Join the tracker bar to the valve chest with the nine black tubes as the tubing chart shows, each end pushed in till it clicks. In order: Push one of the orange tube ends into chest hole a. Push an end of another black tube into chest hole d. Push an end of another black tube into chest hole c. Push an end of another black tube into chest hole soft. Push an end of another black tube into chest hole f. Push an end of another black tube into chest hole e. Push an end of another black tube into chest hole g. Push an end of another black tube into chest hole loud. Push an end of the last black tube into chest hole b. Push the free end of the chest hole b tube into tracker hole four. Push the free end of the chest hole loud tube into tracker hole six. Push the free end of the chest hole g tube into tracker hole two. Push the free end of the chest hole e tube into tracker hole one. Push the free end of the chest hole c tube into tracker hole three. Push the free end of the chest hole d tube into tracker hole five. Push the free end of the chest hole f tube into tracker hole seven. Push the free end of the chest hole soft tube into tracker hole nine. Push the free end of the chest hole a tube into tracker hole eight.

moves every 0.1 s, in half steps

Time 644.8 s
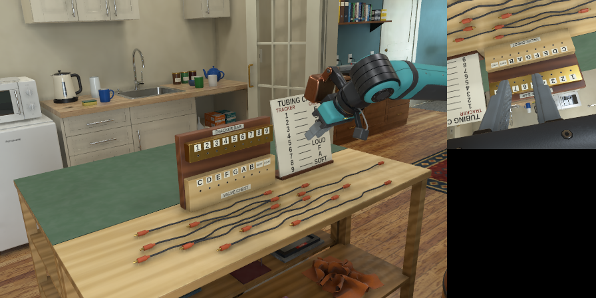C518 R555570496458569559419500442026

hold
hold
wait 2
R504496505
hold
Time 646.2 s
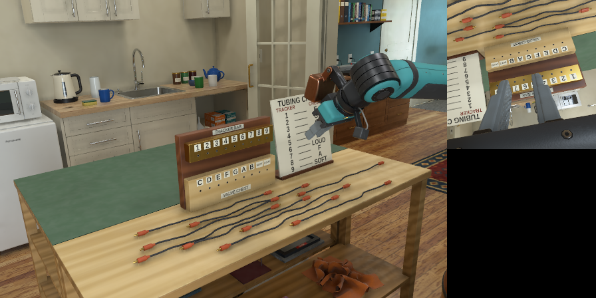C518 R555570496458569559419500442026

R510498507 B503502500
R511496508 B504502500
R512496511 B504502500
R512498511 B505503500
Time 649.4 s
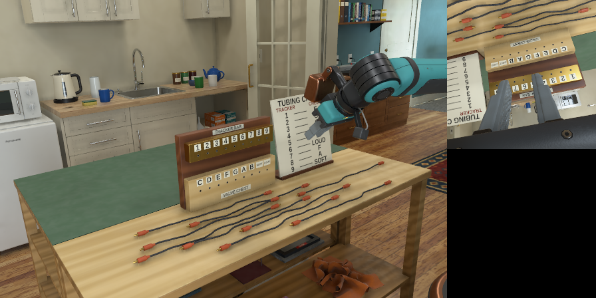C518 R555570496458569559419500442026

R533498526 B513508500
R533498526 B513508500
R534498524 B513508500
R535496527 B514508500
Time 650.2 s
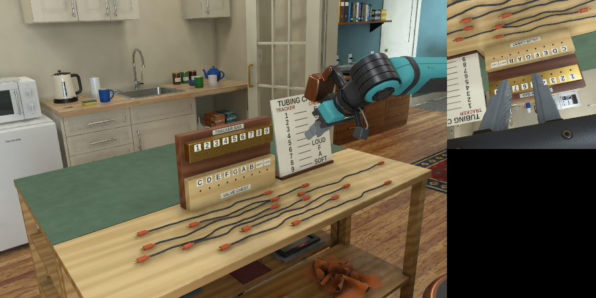C518 R555570496458569559419500442026

R536498528 B515508500
R538496530 B515508500
R536498528 B515509500
R538498530 B515509500
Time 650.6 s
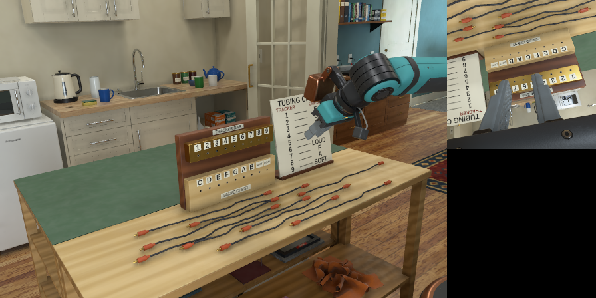C518 R554570496458569559419500442026

R539498528 B515509500
R538500529 B515509500
R540496531 B515509500
R540496531 B516509500
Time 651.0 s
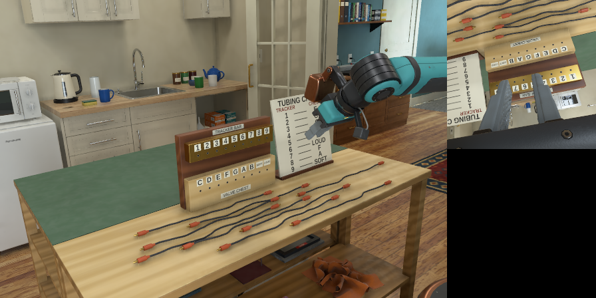C518 R555570496458569559419500442026

R540498531 B516509500
R540498531 B516509500
R540498531 B516509500
R540496531 B516509500
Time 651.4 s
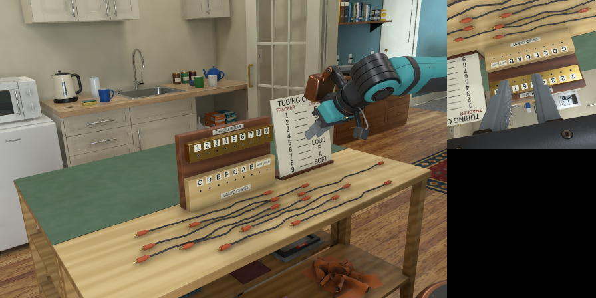C518 R555570496458569559419500442026

R540498531 B516510500
R541498532 B516510500
R542498530 B517510500
R541498532 B517509500
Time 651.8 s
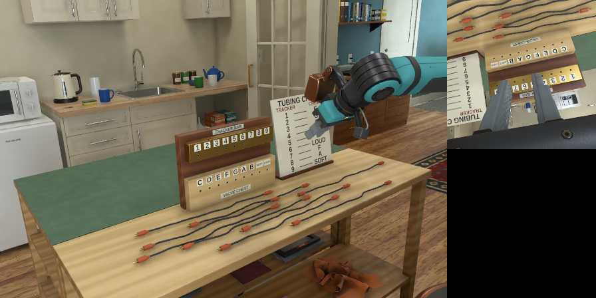C518 R555570496458569559419500442026

R541498532 B517509500
R543496533 B516510500
R543498533 B516510500
R542496530 B516510500
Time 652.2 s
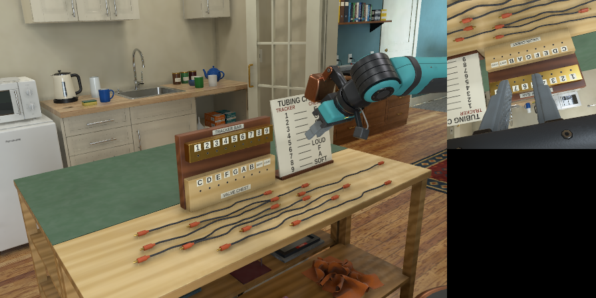C518 R555570496458569559419500442026

R541498532 B517509500
R541498532 B517510500
R543498533 B517510500
R543498533 B517510500
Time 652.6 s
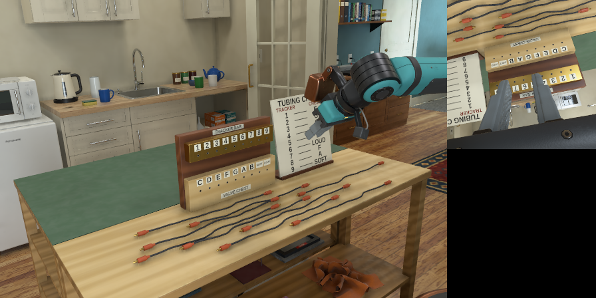C518 R555570496458569559419500442026

R543498533 B517510500
R541496532 B517510500
R542498530 B517510500
R542498530 B517509500
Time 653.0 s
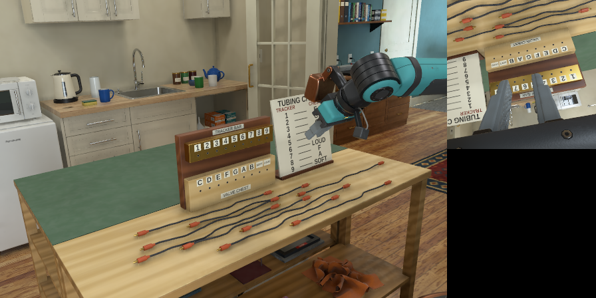C518 R555570496458569559419500442026

R543498533 B517509500
R543498533 B517510500
R543498533 B517510500
R542498530 B517510500
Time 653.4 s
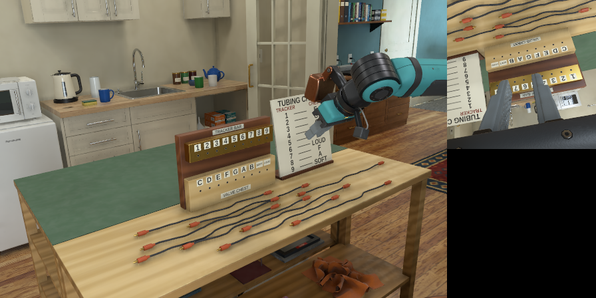C518 R555570496458569559419500442026

R541498532 B517510500
R541498532 B516510500
R542498530 B516510500
R542496530 B516509500
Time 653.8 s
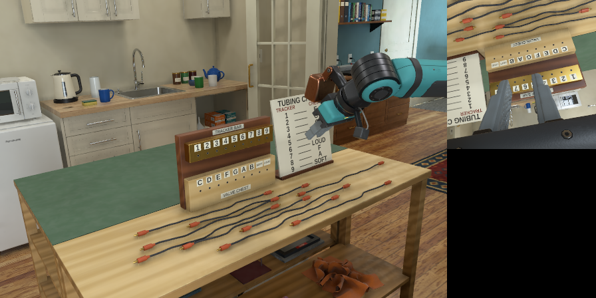C518 R555570496458569559419500442026

R542496530 B517509500
R541498532 B517509500
R541498532 B517510500
R542498530 B516510500
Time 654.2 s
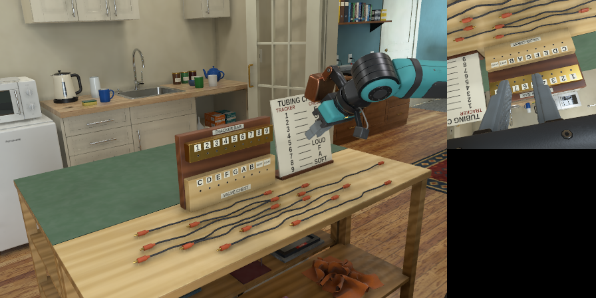C518 R555570496458569559419500442026

R542498530 B516510500
R542498530 B516509500
R540498531 B516509500
R540498531 B516509500
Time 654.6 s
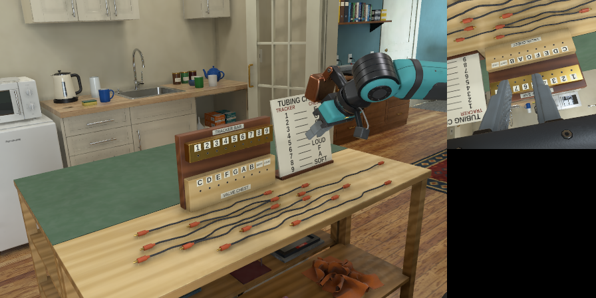C518 R555570496458569559419500442026

R540496531 B516509500
R541498529 B516509500
R538498530 B515509500
R539498528 B515509500
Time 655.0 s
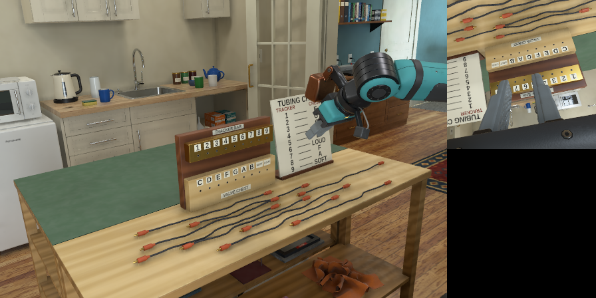C518 R555570496458569559419500442026

R538498530 B515509500
R536498528 B515509500
R537498527 B515509500
R537498527 B515508500
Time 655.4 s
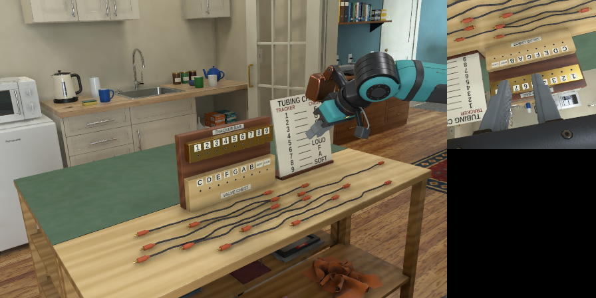C518 R555570496458569559419500442026

R536500528 B515508500
R536500528 B514508500
R535498527 B514509500
R536498526 B514508500
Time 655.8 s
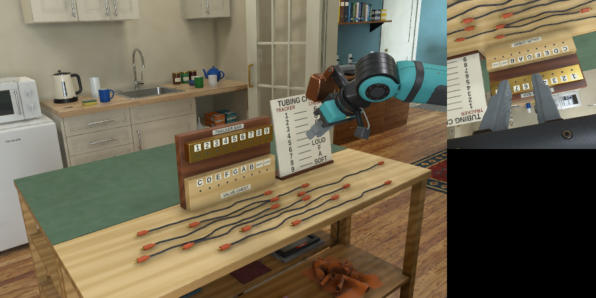C518 R556570496458569559419500442026

R533498526 B514508500
R533498526 B514508500
R534498524 B513508500
R533498523 B513508500
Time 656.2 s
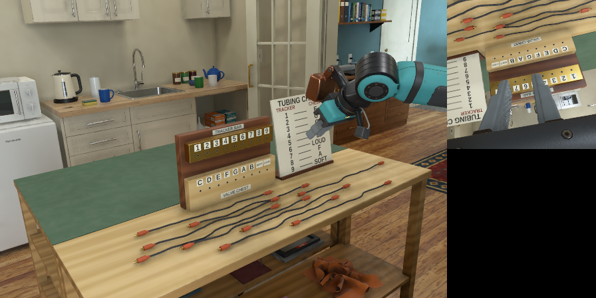C518 R555570496458569559419500442026

R533498526 B513507500
R531500525 B513507500
R530500524 B512507500
R530498524 B512507500
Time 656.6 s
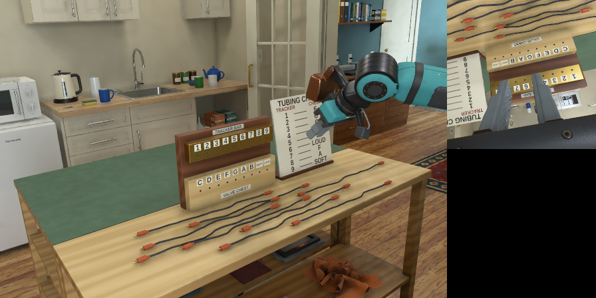C518 R556570496458569559419500442026

R528498523 B512507500
R528498523 B512507500
R528498523 B511507500
R528498523 B511506500
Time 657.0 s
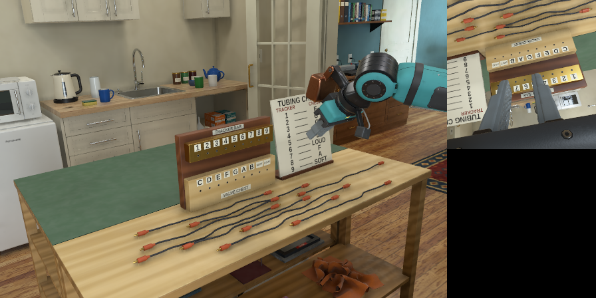C518 R556570496458569559419500442026

R528498523 B511506500
R526500521 B511506500
R525500520 B510506500
R525498520 B510506500
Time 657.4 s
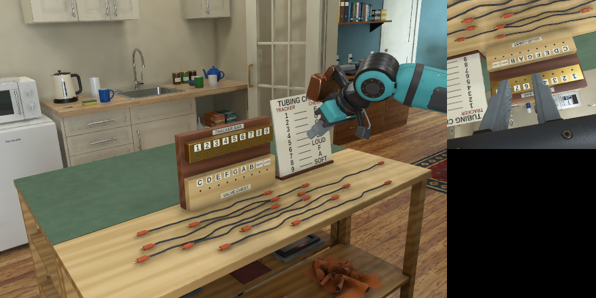C518 R556570496458569559419500442026

R523498519 B510506500
R522500518 B510506500
R522500518 B509505500
R522500518 B509505500
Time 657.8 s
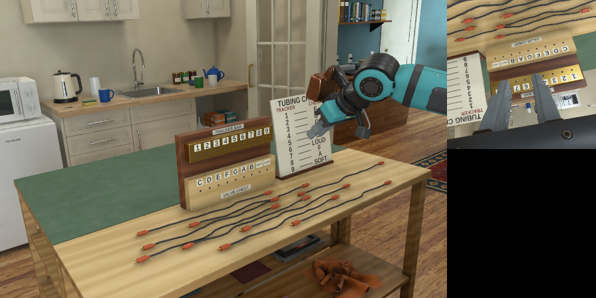C518 R556570496458569559419500442026

R523498519 B509505500
R520498517 B508505500
R520498517 B508505500
R520500517 B508504500
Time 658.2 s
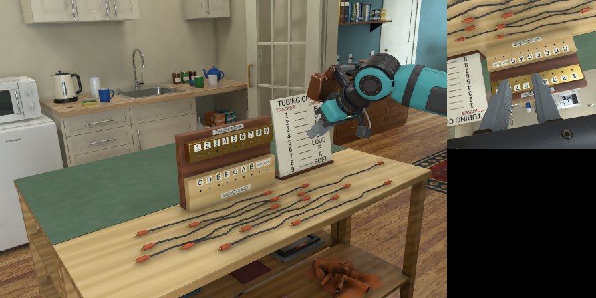C518 R556569496457569559419500442026

R518500516 B508504500
R518500516 B507504500
R517500514 B506504500
R515498513 B506504500
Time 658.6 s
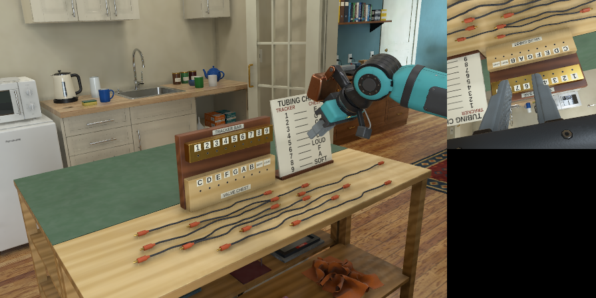C518 R556570496458569559419500442026

R514500515 B506504500
R515498513 B506504500
R513500512 B506503500
R513498512 B505503500
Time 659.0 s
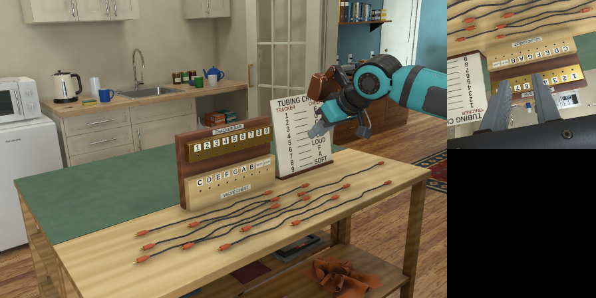C518 R556569496458569559419500442026

R512500511 B505502500
R512500511 B504502500
R510500510 B504502500
R510500510 B504503500
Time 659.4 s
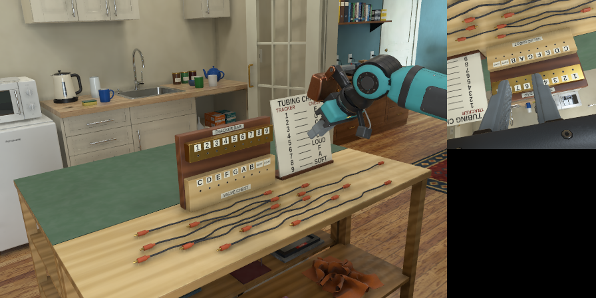C518 R557570497458569559419500442026

R509498509 B504502500
R507498507 B503502500
R507498507 B502501500
R507500507 B502502500
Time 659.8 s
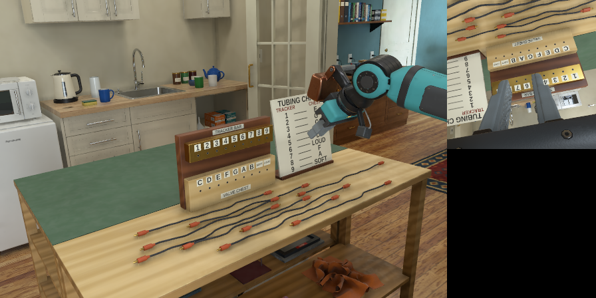C518 R557569496458569559419500442026

R505500506
R504500505 B502501500
R504500505
R504500505 B501501500
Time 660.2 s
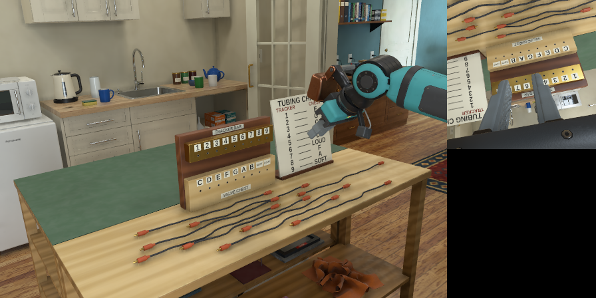C518 R556570497458569559419500442026

hold
hold
hold
hold
R501512523500504500500
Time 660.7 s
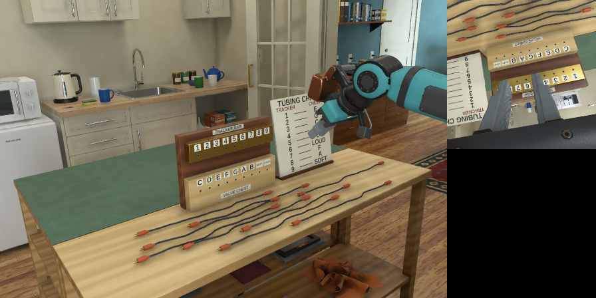C518 R557570497458569559419500442026

R504526547500512500500
R505548579500528500500
R506562601500542500500
R508572617500556500500
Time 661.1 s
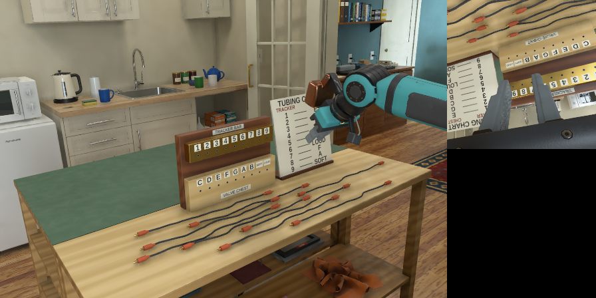C518 R558577508466569564411499454026

R509578624502564501500
R508578625503570499500
R509576622503572499500
R508574618502572499500
